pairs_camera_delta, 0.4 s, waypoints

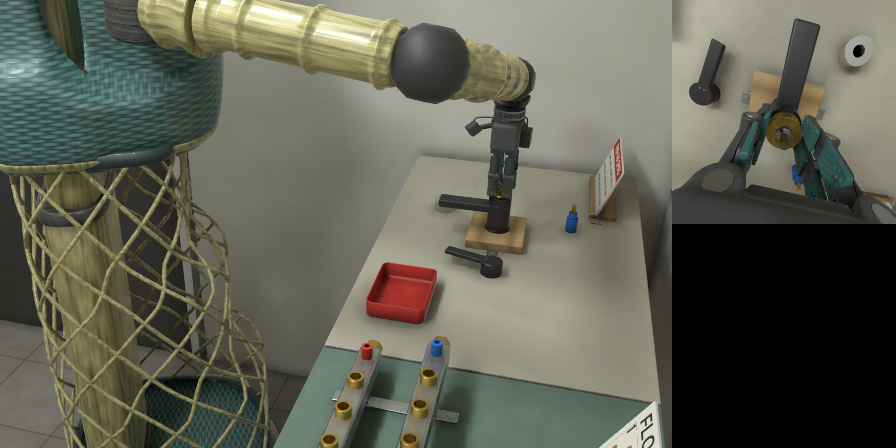R 353 -85 1682, 0 88 47, 34 -44 83, 39. Base. Camera 842, 0 -88 -47

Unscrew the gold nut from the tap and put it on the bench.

position x=+1 y=-4 z=-3 rotation rx=-0.3 ry=-22.8 rz=-12.2 grip=-38 | base forward=+0 left=+0 turn_left=+0.0
